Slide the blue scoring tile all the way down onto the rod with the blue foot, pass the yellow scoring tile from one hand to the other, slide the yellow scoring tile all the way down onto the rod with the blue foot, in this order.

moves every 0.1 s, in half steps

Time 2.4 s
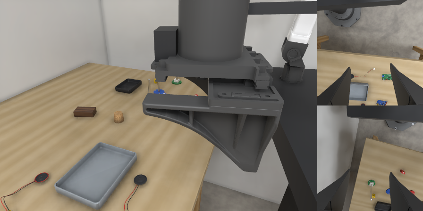C529 R568540452501600499479499402075 L524540297500600500478500403075

R500500500500500500495
R484510496504502502500
R457528490512504505492
R432546481518508511500
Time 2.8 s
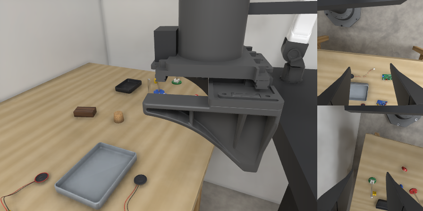C529 R563543451498600504477504403062 L524540297500600500478500403075

R413558473522510515493
R405562467522512518500
R405564462521512520493
R405564460517514522500
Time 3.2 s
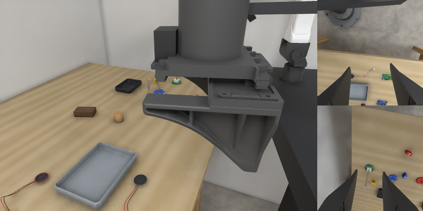C529 R544555445486597519468514406048 L524540297500600500478500403075

R406566457517514525492
R407566454515514526500
R411566449511512528493
R414566446510512529500
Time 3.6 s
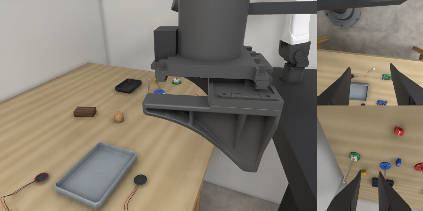C529 R528566437472592529458516410033 L524540297500600500478500403075

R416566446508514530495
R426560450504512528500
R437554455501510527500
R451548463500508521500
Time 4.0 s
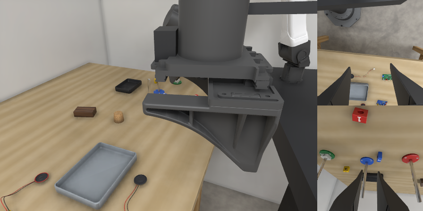C529 R511578426455582535448508415028 L524540297500600500478500403075

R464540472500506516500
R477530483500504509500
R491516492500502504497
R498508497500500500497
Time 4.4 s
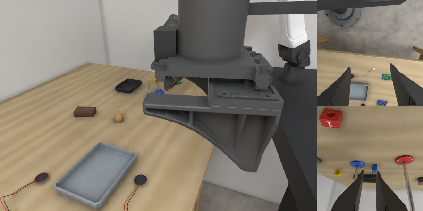C529 R507583423451580536446504416025 L524540297500600500478500403075

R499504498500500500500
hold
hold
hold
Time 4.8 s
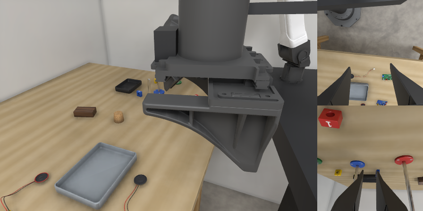C529 R507583423451580536446504416025 L524540297500600500478500403075

R482480501498506497500
R464458505495514491503
R436440509491520489500
R428444518488526486500
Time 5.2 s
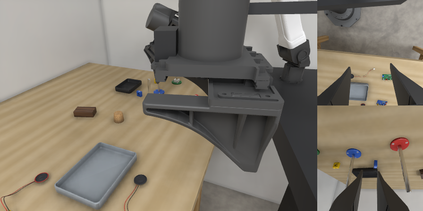C529 R498574424460584537438504422028 L524540297500600500478500403075

R431482528489526485500
R441528534491524484500
R457564529493516488500
R472578523496510493500
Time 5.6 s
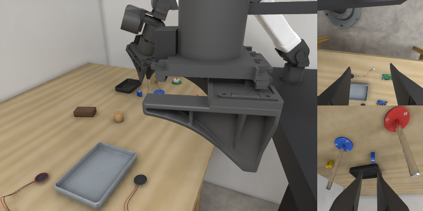C529 R487579430472589537428506431028 L524540297500600500478500403075

R485572513
R487562510
R493550508
R494536506
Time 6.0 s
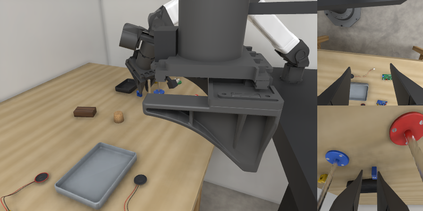C529 R485590432473589537427506432028 L524540297500600500478500403075

R498522504
R501514502
hold
hold
R497506502500494500500
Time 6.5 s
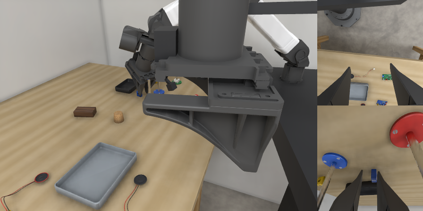C529 R485591432472589537427506432028 L524540297500600500478500403075

R488504502498486501500
R486502503498484501500
R488500502500486500500
R489500501500490500500
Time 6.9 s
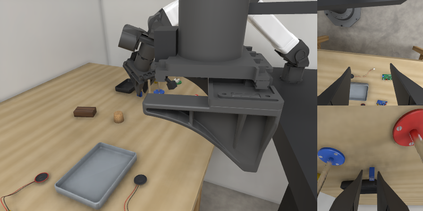C529 R483591432469589534434505425028 L524540297500600500478500403075

R489500501498494501500
R492500502498496501500
hold
hold
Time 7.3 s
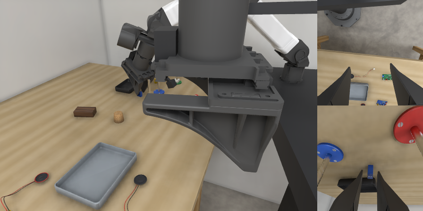C529 R482590432467589532436505423028 L524540297500600500478500403075

hold
R498504501501500502472
hold
hold
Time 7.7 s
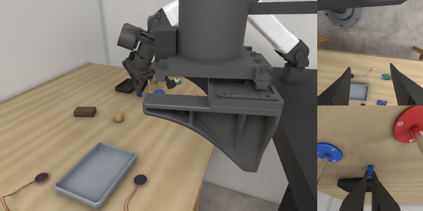C529 R481590432466588533436504423010 L524540297500600500478500403075

hold
hold
R501502502
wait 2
R512476498505494497500
R525452495510488494500
R536440495517480493500
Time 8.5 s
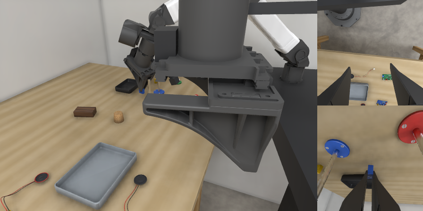C529 R484586431467588535441510420010 L524540297500600500478500403075

R539444492523476492500
R542454492525472491500
R542464492526472490500
R545472498526472490500
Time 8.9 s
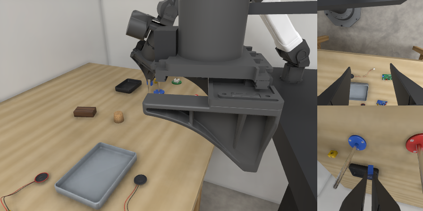C529 R492578430465583543457527414010 L524540297500600500478500403075

R543478499526474490500
R543480499526474490500
R541484500526474490500
R542490501526474490500
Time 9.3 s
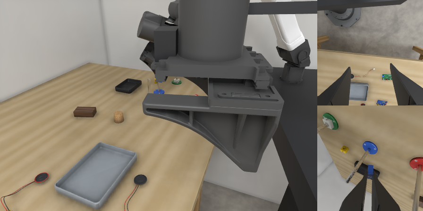C529 R501575430463578551476545414010 L524540297500600500478500403075

R542498501527474487500
R542506501527474487500
R542518501528476489500
R540532502525478491500
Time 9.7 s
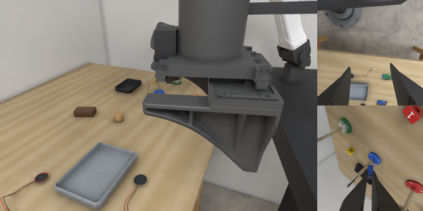C529 R508577430460572557493559420010 L524540297500600500478500403075

R533546502522480490500
R523550503517486493500
R513548502510492497500
R510542501
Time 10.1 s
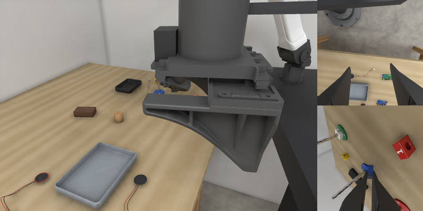C529 R513587431457567560504568427010 L524540297500600500478500403075

R507534500503498498510
R505522501503500498507
R503510501
hold
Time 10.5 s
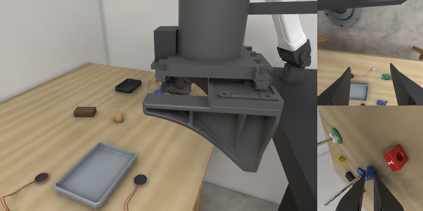C529 R513591431458567561504569427017 L524540297500600500478500403075

R501500497500498500503
R500488488497498502500
R500478479490498503503
R500478484482498508500
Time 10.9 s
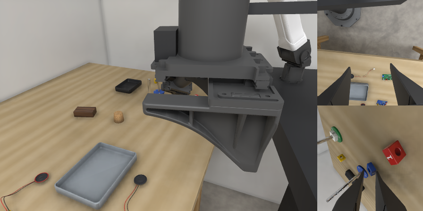C529 R513588429457569558504566425023 L524540297500600500478500403075

R498488492473498513503
R499496494467496514500
R499500498465496515500
R501502502465498515500
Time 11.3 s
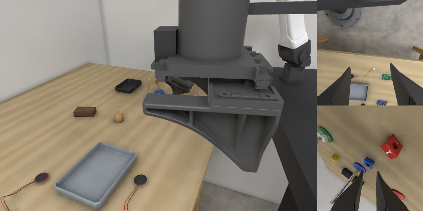C529 R513588428449575541500548412026 L524540297500600500478500403075

R501502502465498515505
R499502503467498514500
R499500503467496514503
R499500503467496514500
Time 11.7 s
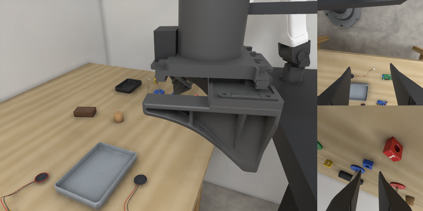C529 R514589428441578522498526403034 L524540297500600500478500403075

R501500502468498513500
R500500500473498513500
R500500500476498511500
R500498500480498509500
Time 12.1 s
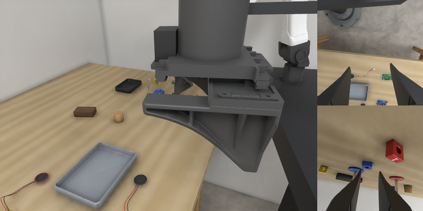C529 R514590428435576507498508400034 L524540297500600500478500403075

R499498503485500506503
R498498501491500505500
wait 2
R500496500
hold
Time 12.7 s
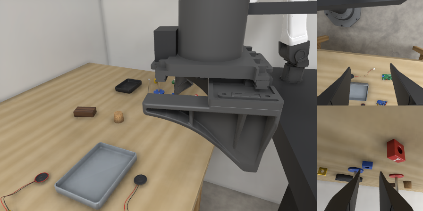C529 R514589428433574504498503400037 L524540297500600500478500403075

hold
hold
R500510504498498501500
R502520508498494501500
R502524508499494498500
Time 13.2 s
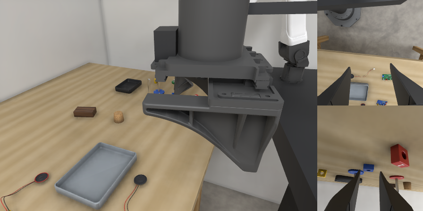C529 R514592429433574501501503400037 L524540297500600500478500403075

R503520505499496498500
R502512503
hold
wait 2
R500504500500498500463
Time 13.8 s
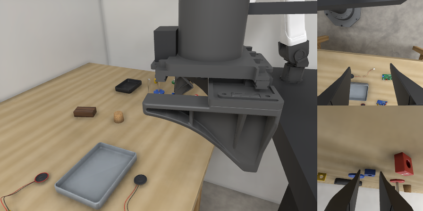C529 R514593430433575501501502400037 L524540297500600500478500403075

hold
hold
hold
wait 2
R499472503
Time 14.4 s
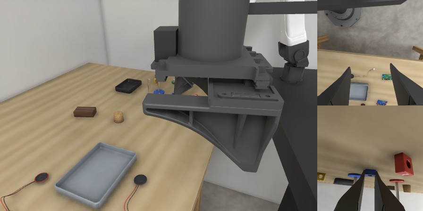C529 R514593430433574500502502400019 L524540297500600500478500403075

R495440503
R484406504
R473390509499502503500
R463388516
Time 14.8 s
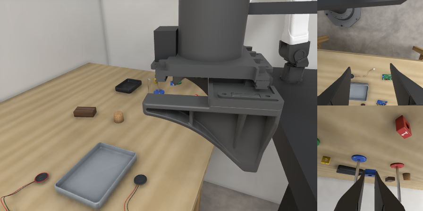C529 R511578431433575500502502400019 L524540297500600500478500403075

R457396522500504500500
R454414529500504500500
R454434533500504500500
R466482529500504500500
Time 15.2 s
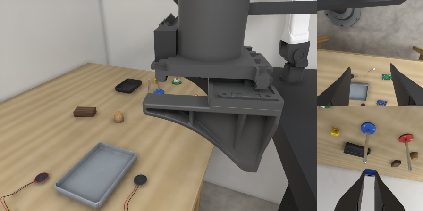C529 R502561436433574502499502400019 L524540297500600500478500403075

R483524519
R498542508
R499534505
R497516502
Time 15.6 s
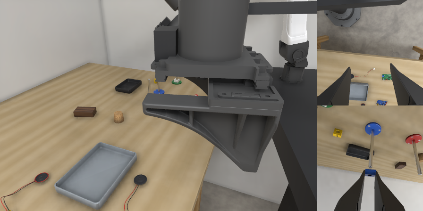C529 R500566438433575503498502400019 L524540297500600500478500403075

hold
hold
hold
R501508502
R500514500
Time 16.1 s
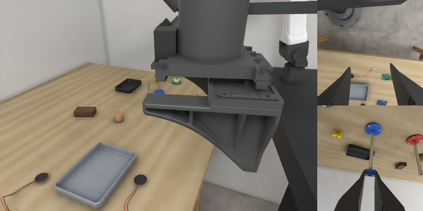C529 R500566438433574503498502400019 L524540297500600500478500403075

R500516500
R501516502
R502520499
R504524502
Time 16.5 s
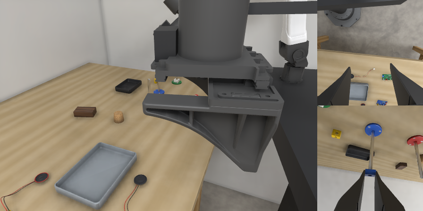C529 R499568438432573503498502400019 L524540297500600500478500403075

hold
hold
R504508500
hold
R505512501
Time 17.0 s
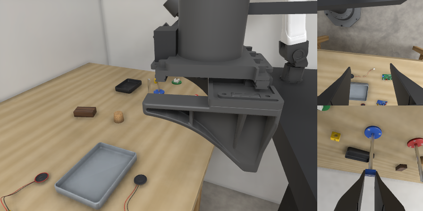C529 R499570438432574503498502400019 L524540297500600500478500403075

R505528501
R504546500
R503560501
R504562502
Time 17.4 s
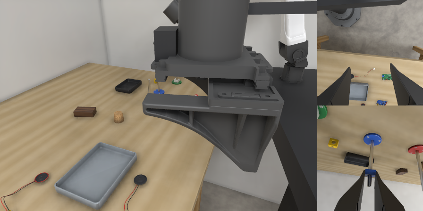C529 R499576438433574503498502400019 L524540297500600500478500403075

R502560499
R501558502
R502558503
R502552499
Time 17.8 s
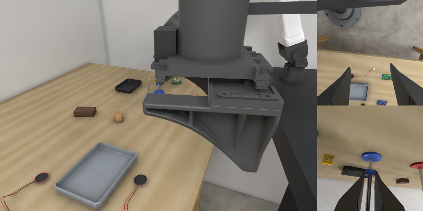C529 R500587438433574503498502400019 L524540297500600500478500403075

R502542499
R501532502
R501520502
hold
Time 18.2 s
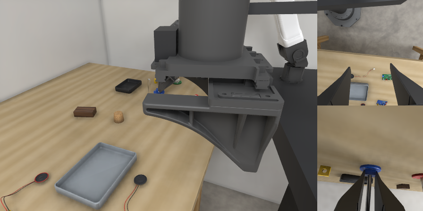C529 R499592438433574503498502400019 L524540297500600500478500403075

hold
R502508499501500497515
R505502501
R524484502
R543462499501498497500 L498502504501500502497
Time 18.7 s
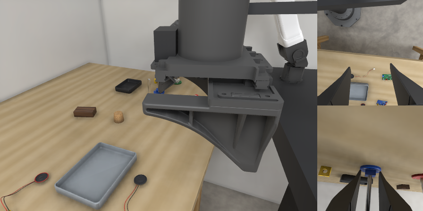C529 R501591438433575503498502400034 L524540297500600500478500403075

R543444507505488493500 L483506526504506507500
R527442519509476488500 L465512552510512513496
R514452529511470482500 L451518579514518520500
R504466532510466481497 L442520593517520522495
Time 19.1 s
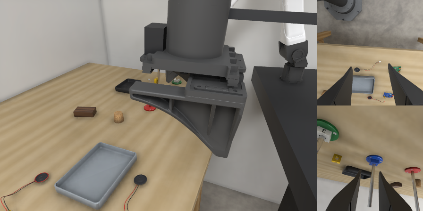C529 R507582441439580499511507401034 L518542306492600506471504404068

R496472532510464481497 L440520601518520524500
R489478534509464483500 L442518604520522523496
R488482535504464484500 L446516607520522523500
R488486535503462485500 L448514610520524523496
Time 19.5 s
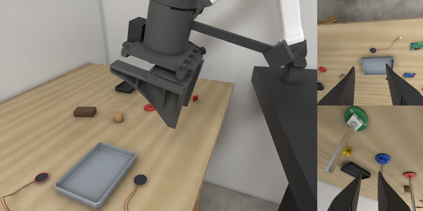C529 R505577448451587490536509407031 L506546326478595521456510411059

R486488536501462486500 L451514611519524521500
R485490534499460487500 L454516614521524520495
R483492535497460490500 L457514614523524519500
R483494535493460492500 L460514615523526519496
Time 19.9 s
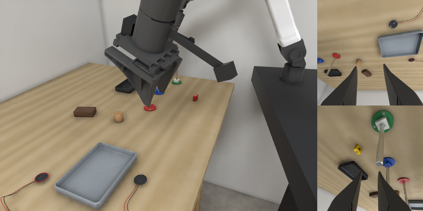C529 R502574454463590478561505421031 L497549348469587539441514421050

R484498532493462495500 L463512616521526520500
R483504531491462496497 L465512617521526520496
R485512527492464498497 L472510613523526519500
R485520522490470499500 L477508601521524516500
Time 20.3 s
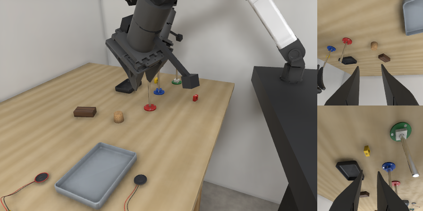C529 R499574460472590466577500437028 L490551368466577554428516433042

R487528514491478500500 L484508585517520513500
R487534510494486501500 L486506572514518513500
R493524504497492502500 L493506543
L496502521504506502497
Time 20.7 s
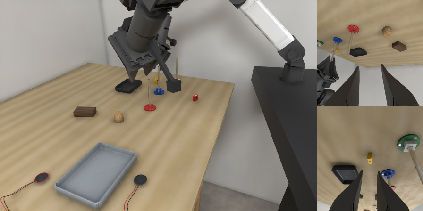C529 R497579462478588458585497448028 L487552384468567567418515445042

L500502507500502500497
R498504501500500500500
L500502500500500500500
hold
R498502504
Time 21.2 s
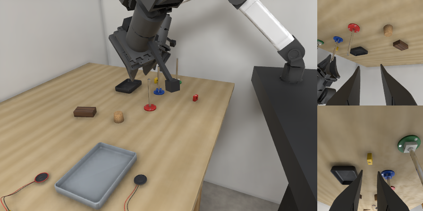C529 R497579462478588458586497449028 L487552384468567567418515445039

hold
hold
R496520498
R493538492499498498500 L501502502
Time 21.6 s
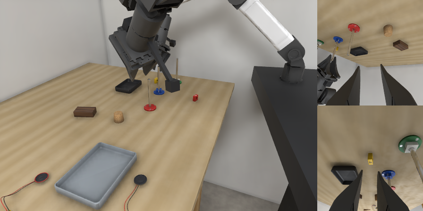C529 R496580462477588458586497449028 L487552384468567567418515445039

R495546491
R496544489
R496534489
R495528491
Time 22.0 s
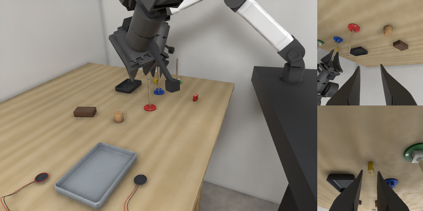C529 R495587461478588457586497449028 L487552384468567567418515445039

R499518494
R502512496499498498500
hold
hold
